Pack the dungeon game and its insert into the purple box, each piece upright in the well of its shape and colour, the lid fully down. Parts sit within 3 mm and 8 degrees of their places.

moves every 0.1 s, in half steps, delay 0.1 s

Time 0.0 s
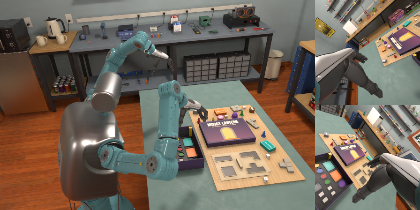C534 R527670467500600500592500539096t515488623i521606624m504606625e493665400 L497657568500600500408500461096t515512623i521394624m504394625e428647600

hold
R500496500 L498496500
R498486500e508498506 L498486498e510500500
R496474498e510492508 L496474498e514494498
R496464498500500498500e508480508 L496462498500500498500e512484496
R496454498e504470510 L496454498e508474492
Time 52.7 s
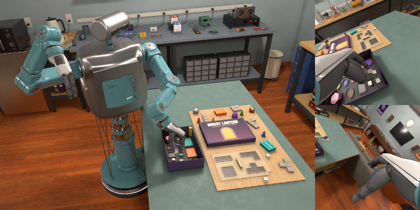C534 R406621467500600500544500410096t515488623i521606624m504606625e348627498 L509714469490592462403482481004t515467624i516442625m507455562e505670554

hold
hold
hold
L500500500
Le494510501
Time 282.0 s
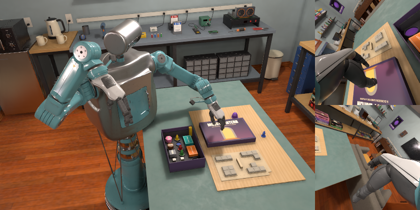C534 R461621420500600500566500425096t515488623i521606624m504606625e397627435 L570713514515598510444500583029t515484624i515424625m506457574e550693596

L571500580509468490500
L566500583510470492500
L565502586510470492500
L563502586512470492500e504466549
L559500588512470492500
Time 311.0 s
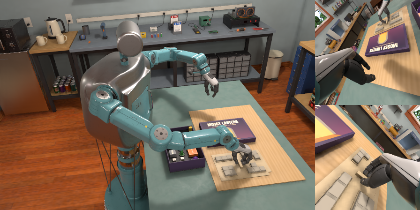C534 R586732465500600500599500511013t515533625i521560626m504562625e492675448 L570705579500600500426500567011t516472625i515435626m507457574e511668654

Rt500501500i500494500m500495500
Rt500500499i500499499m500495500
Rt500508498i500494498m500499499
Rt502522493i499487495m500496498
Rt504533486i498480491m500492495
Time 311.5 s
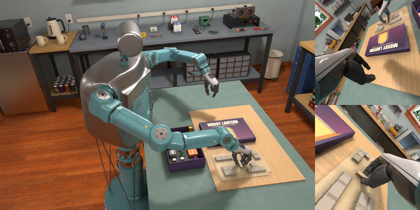C534 R586733465500600500599500511008t515534625i521557626m504558625e492675449 L570705579500600500426500567011t516472625i515435626m507457574e511668654

R500484500t504535483i498477489m501490495
R500454500m501489495
R500422500t504533484
R496406501e500456472
R487418506498492500500
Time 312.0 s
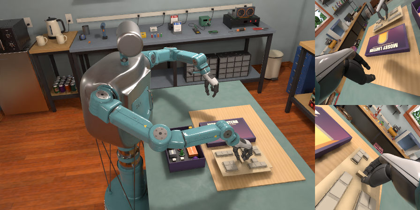C534 R586722465500600500599500511006t515537624i521557626m505558625e492672446 L570705579500600500426500567011t516472625i515435626m507457574e511668654

R472442512498480500500
R459468516500472500500
R451484519500466500500
R446494520500462502500
R444498522498460502500
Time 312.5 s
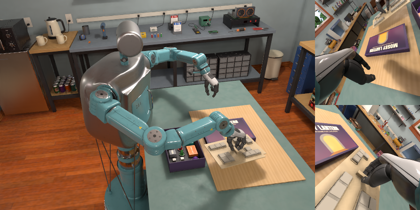C534 R577711468501600499595500532006t515537624i521557626m505558625e487668436 L570705579500600499426500567011t516472625i515435626m507457574e511668654

R442498524498460502500
R442500524500460502500
R444500522500460502500
R442500522500462502500e477502476
R442498522500462500500e479500479
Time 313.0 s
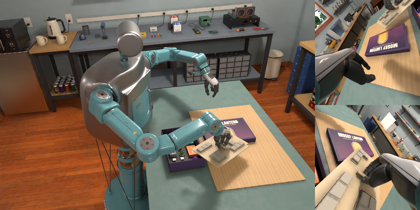C534 R562711474501600497577502563006t515537624i521557626m505558625e480670430 L570705579500600499426500567011t516472625i515435626m507457574e511668654

R444498524498460500500e480502483
R444498524498460500500e484504488
R442500524500462502500e484504488
R442500522500462502500
R440500522498462502500t505532485m500488494
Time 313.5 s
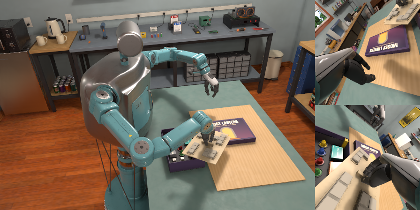C534 R548711480502600496554502584006t515537624i521557626m505558625e475671425 L570705579500600500426500567011t516472625i515435626m507457574e511668654

R442498524498460500500
R444498522500460500500
R445498520500462500500
R442500522498462500500
R442498524498462500500
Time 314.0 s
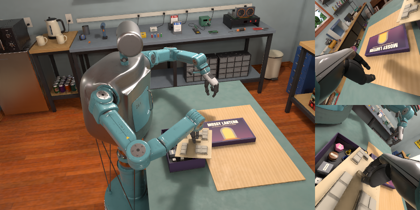C534 R532711486504600496518504598006t515536624i521557626m504558625e472672423 L570705579500600500426500567011t516472625i515435626m507457574e511668654

R444498524500462500500
R448498521500466500500
R457500516498470500500
R470500512500480500500
hold
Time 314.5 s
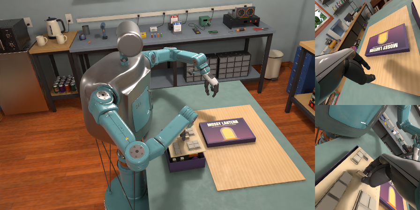C534 R519712491507600496487505599006t515536624i521557626m504558625e470673422 L570705579500600500426500567011t516472625i515435626m507457574e511668654

R498498502500498502500
hold
hold
hold
R503500496506504501500
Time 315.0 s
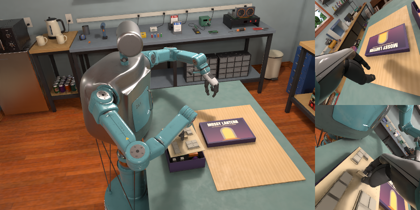C534 R518712491506600496485505599006t515536624i521557626m504558625e471674423 L570705579500600500426500567011t516472625i515435626m507457574e511668654

R505504495508506499500e489502492
R505508495508504499500
R505508497504502501500
R504510499504502501500
R500510500
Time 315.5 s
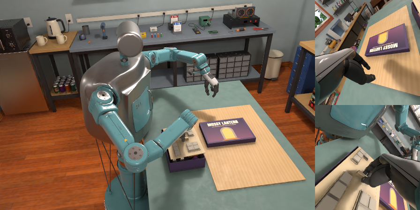C534 R519713491506600501488500599006t515536624i521557626m504558625e469675421 L570705579500600500426500567011t516472625i515435626m507457574e511668654

R498510500
R500510500
R498508502t506532485m501487493
R493504503
R489500504
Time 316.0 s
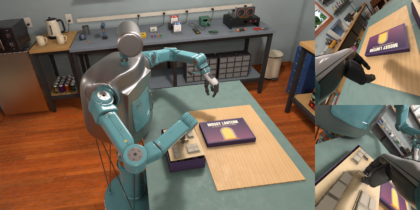C534 R519716491506600502489499599006t515536624i521557626m504558625e468676422 L570705579500600500426500567011t516472625i515435626m507457574e511668654

R491502505
R498506502502500502500
R500510500
R502510500502500502500
R502510502502500502500
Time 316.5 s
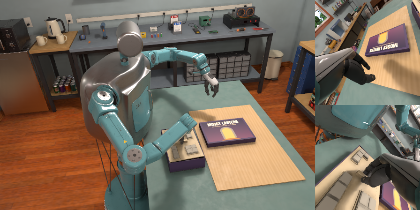C534 R518718491505600502489498599006t515536624i521556626m505558625e467677422 L570705579500600500426500567011t516472625i515435626m507457574e511668654

R502510500501500504500
R502510500501500504500
R502510500501500504500
R500510500504500503500
R500510498504502503500
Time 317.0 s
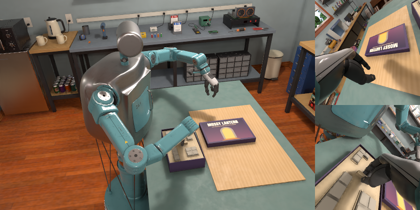C534 R518721491501600504489496599006t515536624i521556626m505557625e468679423 L570705579500600500426500567011t516472625i515435626m507457574e511668654

R500510498501502504500
hold
R500502500
hold
hold
R500500500t503520492i499486494m500492496
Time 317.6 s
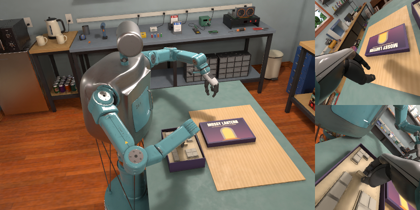C534 R518723491499600505489495599006t515536624i521556626m505558625e467680423 L570705579500600500426500567011t516472625i515435626m507457574e511668654

Rt500504499i500497499m500499499
Rt500499500i500501500m500501500
Rt500499500i500501500m500501500
Rt500499500i500502500m500502500
Rt500498500i500502500m500502500
Rt500493500i499508500m500507500
Ri499506500m500505500
Rt500496500
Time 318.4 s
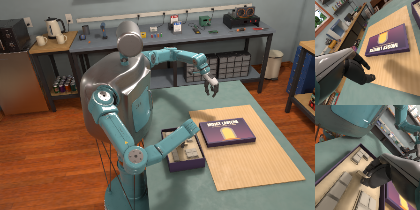C534 R518723491499600505489495599016t515531625i521562626m504562625e467680423 L570705579500600500426500567011t516472625i515435626m507457574e511668654

hold
Rt500501500
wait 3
R500498500
R500494500
R500484500
R500464500
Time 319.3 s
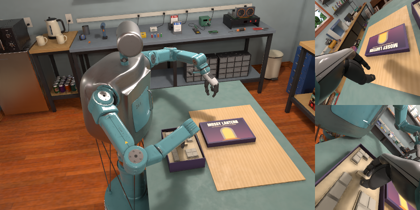C534 R518723491499600505489495599022t515528625i521566626m504565625e467680423 L570705579500600500426500567011t516472625i515435626m507457574e511668654

R502448500
R500444500
R500454500e509474495
R500474500
R500492500
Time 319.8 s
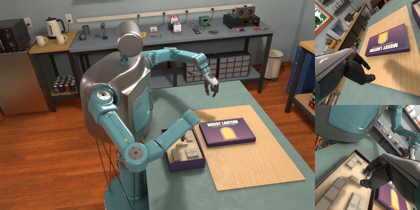C534 R518710491500600505489495599022t515528625i521566626m504565625e469675422 L570705579500600500426500567011t516472625i515435626m507457574e511668654

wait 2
Ri500500499
Rt500497500i500504500m500498499
Rt500486502i499516502m500487489
Rt500472501i497527501m501481472
Rt500466498i495529498m502482460
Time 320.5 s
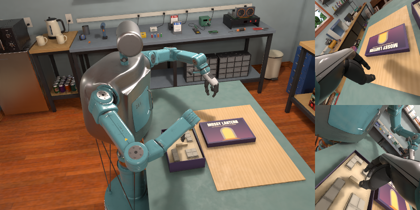C534 R518710491499600505489495599032t515520626i520577627m504556618e469674422 L570705579500600500426500567011t516472625i515435626m507457574e511668654

Rt501474496i496524496m502492468
Rm501498479
hold
Rm500500495
hold
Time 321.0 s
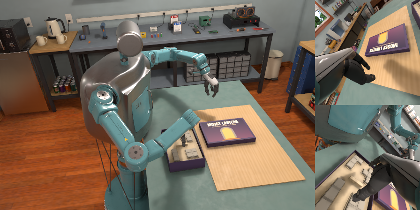C534 R518710491499600505489495599071t516488623i516606624m506543575e469674422 L570705579500600500426500567011t516472625i515435626m507457574e511668654

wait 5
R512498502500506500500t500509502i500497501 L523502479500498500500t500496500i501504500
R524498503500516500500t499511502i499495502 L549504455500494500500t500494500i501506500
R534500503500524500500 L569506431500494500500i501506500
R538500502498528500500t500506500i500496501 L574506422500494500500t499495500i500506500
R540498502498528500500i500497500 L577504416500492498500t499495500i500506500
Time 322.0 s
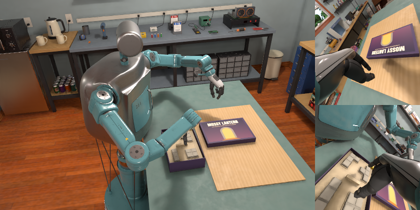C534 R522710492500600505499495600059t515498625i515601625m506543574e470674422 L578706571500600499424500565003t516467625i516441626m507457574e520679643

R540498504498528500500t500504500 L579502417500492498500t500495500i501506500
R540498504498530500500t500505500i500501499 L579504417500492498500t500494499i501506499
R540498504498530500500t500505500 L579506419500492498500t500494499
R542496504498530500500t500505500i500504498 L580508421500492498500t500498499
R542496506498530500500t500504500i500505498 L580506421500492498500m500500499
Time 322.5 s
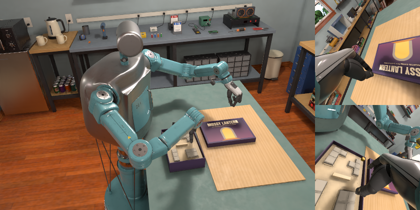C534 R533710492500600503526497597048t515505624i515593627m506543574e474673424 L599707549499600500420500560000t515460624i517448626m507457574e536684615

R540498504498530500500t500504500i500509498 L580506421500492498500
R536500503498528500500t500504500 L578506422500490498500t500499500m500500499
R530500502498522500500t500504500 L568506433498492498500m500500499
R524498501498516500500t500504500 L554506449498494498500
R514498502500510500500t500503500 L532504474
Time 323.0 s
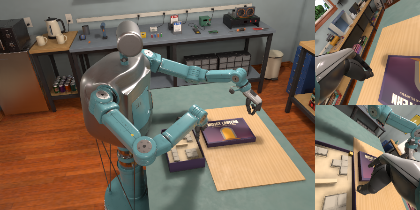C534 R543709493500600501549499587046t515511624i515601625m506543574e478672427 L619709529499600500416499554000t515461624i517448626m507457573e544675587

Rt500503500
hold
Rt500502500
Rt500502500 L500502500
hold
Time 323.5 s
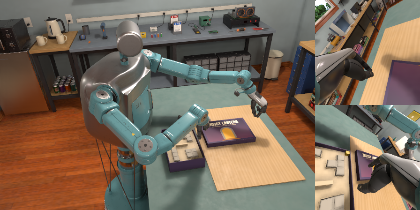C534 R544709494500600501553499585043t515515624i515601625m506543574e478672428 L623709526500600500415500553000t515461625i517448626m507457573e545671581

hold
Rt500501500 B498502506
Rt500498500i500499500 B494506519
Rt500497500i500501500 B491508529
Rt500501500i500497500 B492507526
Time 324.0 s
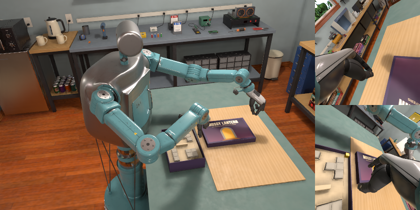C534 R545709497500600501550499586041t515516625i515600626m506543574e480672430 L622709531500600500414500551000t515461625i517448626m507457573e543671585

hold
Rt500502500i500499499
Rt500501500
Rt500501500i500504498
Ri500507498
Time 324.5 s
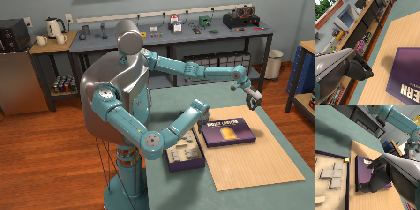C534 R546709505500600501546499589037t516516625i515593627m506543574e484672435 L621709542500600500412500547000t515461625i517448626m507457573e540671592

Rt500502500i500509498
hold
Rt500502500
Rt500502500
hold
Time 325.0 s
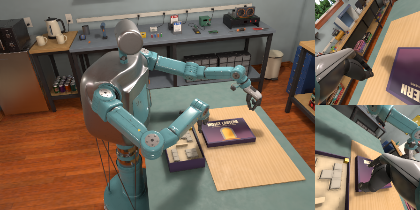C534 R546709505500600501546499589039t515519625i515601625m506543574e484672435 L621709543500600500412500547000t515461625i517448626m507457573e540671592

Rt500502500
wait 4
E497500
Rt500497500i500499500 E480501
Rm500500499 E452502
E422503
Ri500503499m500500499 E405504
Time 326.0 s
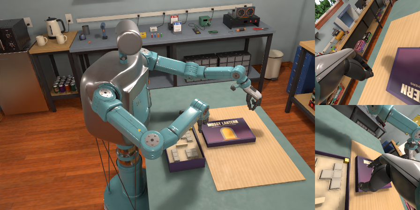C534 R546709505500600501546499589037t515519625i515598626m506543574e484672435 L621709543500600500412500547000t515461625i517448626m507457573e540671592

Rm500500499 E410504
E436503
hold
hold
hold
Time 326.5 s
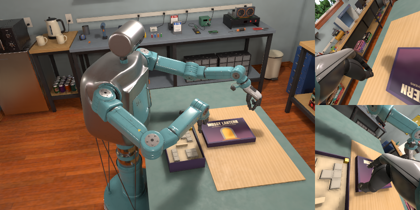C534 R546709505500600501546499589037t515518625i515597626m506543573e484672435 L621709542500600500412500547000t515461625i517448626m507457573e540671592

hold
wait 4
Rt500498500i500504499m500500502
Rt500501500i500500499
hold
Ri500497500
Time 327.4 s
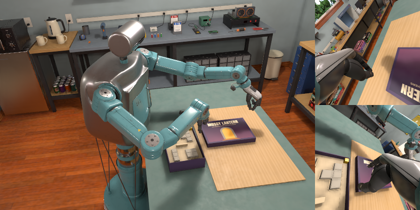C534 R546709505500600501546499589039t515517625i515598626m506543574e484672435 L621709542500600500412500547000t515461625i517448626m507457573e540671592

Rt500501500i500496500
Rt500501500i500496500
Ri500497500
Ri500497500
Rt500501500i500497500
Rt500502500i500497500
Ri500497500
Rt500502500i500497500
Rt500502500i500497500
Rt500503500i500497500
Rt500503500i500496500
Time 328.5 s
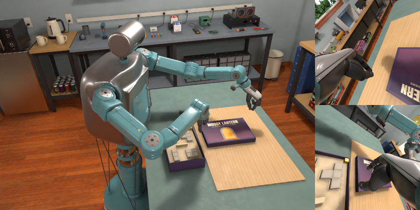C534 R546709505500600501546499589027t515522625i516586626m506543574e484672435 L621709542500600500412500547000t515461625i517448626m507457573e540671592

Rt500503500
Rt500503500i500496500
Rt500503500i500496500
Rt500504500i500496500
Rt500504500i500495500
Rt500504500i500495500
Rt500504500i500494500
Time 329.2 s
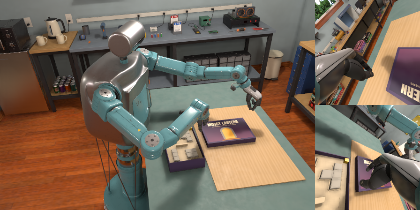C534 R546709505500600501546499589018t515528625i516578626m506543574e484672435 L621709542500600500412500547000t515461625i517448626m507457573e540671592

Rt500504500i500494500
Rt499504500i499494500
Rt499504500i499494500
Rt500504500i500493500
Rt500505500i500493500
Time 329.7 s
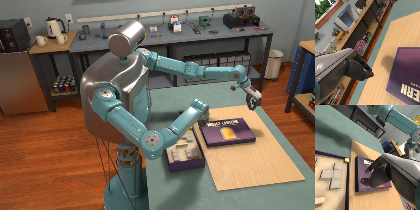C534 R546709505500600501546499589007t515534625i515569626m507543574e484672435 L621709542500600500412500547000t515461625i517448626m507457573e540671592

Rt500505500i500493500
Rt500505500i501493500
Rt500505500i501493500
Ri501493500
R500518500i501493499 L500518500
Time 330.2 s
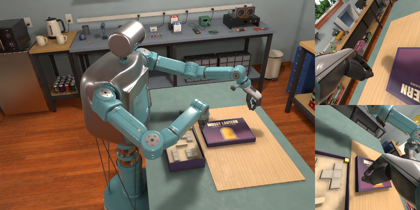C534 R546709505500600501546499589000t515541625i516558626m507543574e484672435 L621709542500600500412500547000t515461625i517448626m507457573e540671592

R500542500t500502499i500496499m500500499 L500542500
R500564500i500497499 L500564500
R500572500498502501500m500500498 L499570498
R500564500 L496564499
R504552499 L496550501
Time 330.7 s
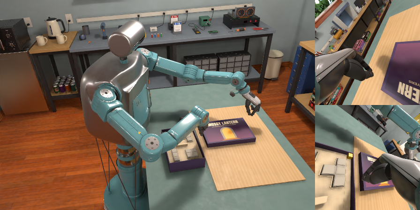C534 R546721505500600500547500588000t515542625i516554626m507543573e483677436 L621721542499600500412500547000t515461625i517448626m507457573e538675591

R506542500 L494542502
R506538500 L494538500
R507526502 L491528498
R509510502 L491512498
R512500490500506500500 L489500505502498499500
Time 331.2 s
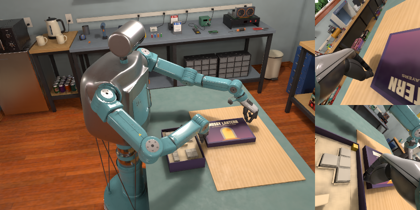C534 R547731505500600500547500588000t515542625i516554626m507543572e482682439 L620732542500600500412500547000t515461625i517448626m507457573e536680590

R514498475500514500500 L486500515502496499500
R514500463500522500500 L481500522500494500500
R515500458499526498500 L476500526500494500500
R519500457499528498500 L472500525500492500500
R526500455500530500500 L470500525500492500500
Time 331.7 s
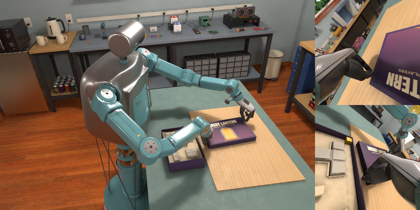C534 R551731498500600500559500581000t515542625i516554626m507543572e480682436 L615732546500600500410500544000t515460624i517448626m507457573e534685598

R532500453500530500500 L466500525500490500500
R536500452500532500500e500490494 L463500523498490501500
R540500453500534500500 L458502521500490500500
R545500456500536500500 L455502517501490502500
R549500461500536500500 L452502514501490502500e482516537
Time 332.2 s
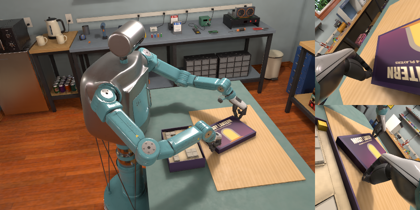C534 R559731486500600500579500561000t515542625i516554626m507543572e479680434 L606731552501600500407501536000t515460624i517448626m507457573e529692609

R554500465498536499500 L451500510501490502500
R558500471498536499500 L450500506500490500500
R557500475500536500500 L451500502500490500500
R557500481500536500500 L452500499501490502500
R557500488499534498500 L451500496501490502500
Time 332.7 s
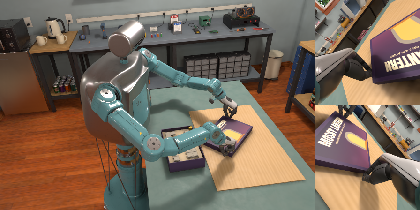C534 R573731477499600500595501532000t515542625i516554626m507543572e485679440 L593732555501600500404501527000t514460624i517448626m507457573e523697617

R556500492499534498500 L452500491500492500500
R553502497498532499500 L452502487500492500500
R551500502498530499500 L456500486501492502500
R545500506499528498500 L460500485501492502500
R540500507500526500500 L464500485500492500500
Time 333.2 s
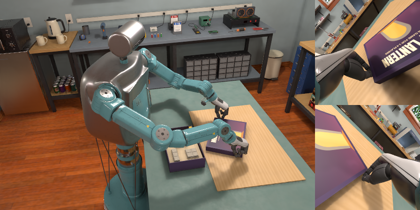C534 R587731475500600500600500503000t515542625i516554626m507543572e494677453 L581732552500600500402500519000t514461624i517448626m507457573e519701618

R536500508500522500500 L469502486500494500500
R523500500498514499500 L481500499500496500500
R508500485499506498500 L496500514
R494502481506502498500t500497500i500503500 L508500519494498502500t500504500i499497501
R485504490516500497500t500481502i499518502m500500501 L515500510485500504500t500518501i498481502m500500501
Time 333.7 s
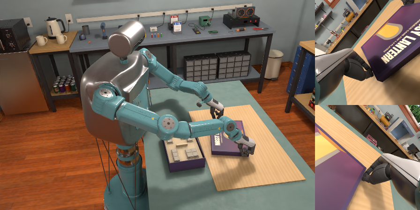C534 R594731475500600500599500486000t515542625i516554626m507543572e500674463 L575732551501600500401501514000t515461625i517448626m507457573e516703617

R477502498524498497500t500469501i498529500m500500502 L524502503476500505500t500531501i498470501m500500502
R470502498530498495500t500468499i499528499e464522442 L532502501470500505500t501529499i500470498
R466502497532498495500t500479498i500519498 L534504501466498504500i500483497
R465504500534498496500 L534502501466498504500t500508499i500489498
R466504499534498496500 L532502501466498504500
